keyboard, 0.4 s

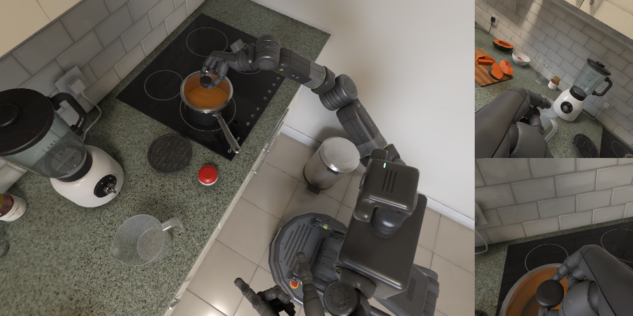R -62 624 561, -57 74 -36, -54 -1 84, 20, tips 14 23 124, 14 71 125, 6 45 62, -10 42 56, -22 42 50. L 87 454 -4, -34 38 86, 94 4 35, 72, tips 15 12 123, 16 -105 124, 6 -44 75, -10 -40 66, -22 -39 60. Camera 775, 6 91 42, 100 -6 0

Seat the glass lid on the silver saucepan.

R> f6 x15 L> x1
